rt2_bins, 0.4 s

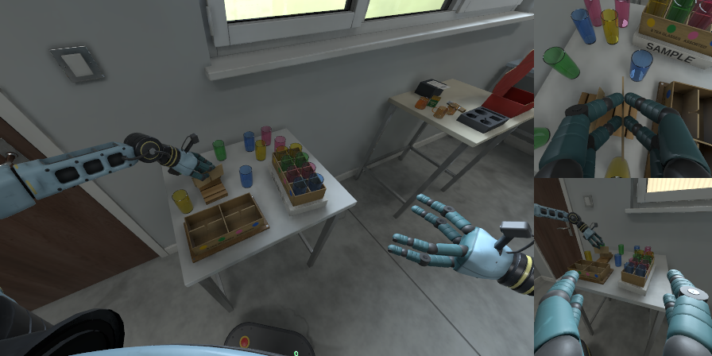R 370 -247 265, 57 79 -22, 81 -58 -2, 112, tips 19 -66 131, 19 66 131, -19 66 131, -19 -66 131. L 558 294 140, 48 -39 -79, -63 -77 0, 0, tips 19 9 130, 19 -7 129, -19 -8 131, -19 8 131. Base. Camera 129 13 628, 65 11 -75, 16 -99 0

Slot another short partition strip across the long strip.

0 128 128 128 128 128 128 0 128 128 128 128 128 128 128 128 128 128 128 128 111 105 129 127 128 185 255 128 108 115 128 155 107 128 154 106 128 102 106 128 128 128
